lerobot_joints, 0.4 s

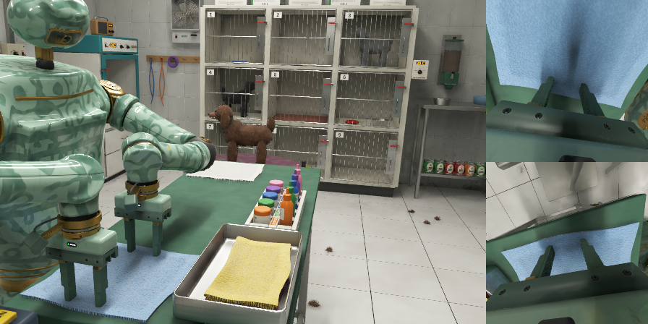R joints 105 64 -109 138 -130 93 -42, 360 -248 17, 1 0 -100, -100 2 -1, 51. L joints 78 5 -81 108 115 -130 56, 366 -46 18, 0 -1 -100, -100 0 0, 50. Torso joints 237. Base. Camera 794 -823 430, -25 94 -24, 96 27 3
{"right_j1.pos": 104.7, "right_j2.pos": 64.0, "right_j3.pos": -109.3, "right_j4.pos": 137.9, "right_j5.pos": -130.4, "right_j6.pos": 93.0, "right_j7.pos": -41.8, "right_grip.pos": 46, "left_j1.pos": 77.9, "left_j2.pos": 4.7, "left_j3.pos": -81.0, "left_j4.pos": 108.3, "left_j5.pos": 115.3, "left_j6.pos": -129.6, "left_j7.pos": 55.8, "left_grip.pos": 46, "t1.pos": 237.3, "forward.pos": 0.0, "left.pos": 0.0, "turn_left.pos": 0.0}

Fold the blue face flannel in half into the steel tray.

{"right_j1.pos": 104.3, "right_j2.pos": 64.0, "right_j3.pos": -109.4, "right_j4.pos": 137.5, "right_j5.pos": -130.7, "right_j6.pos": 92.7, "right_j7.pos": -41.3, "right_grip.pos": 38, "left_j1.pos": 77.2, "left_j2.pos": 4.7, "left_j3.pos": -81.0, "left_j4.pos": 107.9, "left_j5.pos": 114.5, "left_j6.pos": -129.4, "left_j7.pos": 55.1, "left_grip.pos": 42, "t1.pos": 237.1, "forward.pos": 0.0, "left.pos": 0.0, "turn_left.pos": 0.0}
